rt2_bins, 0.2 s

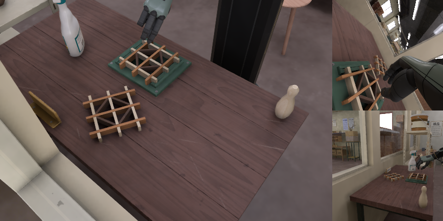R 365 -192 120, 42 -27 -87, 88 37 31, 21, tips 19 36 149, 31 76 150, 8 76 150, -14 48 80. Base. Camera 1016 297 777, -50 -33 -80, -53 85 -2

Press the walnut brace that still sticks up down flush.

0 121 128 132 124 120 123 208 128 128 128 128 128 128 128 128 128 128 128 128 128 128 128
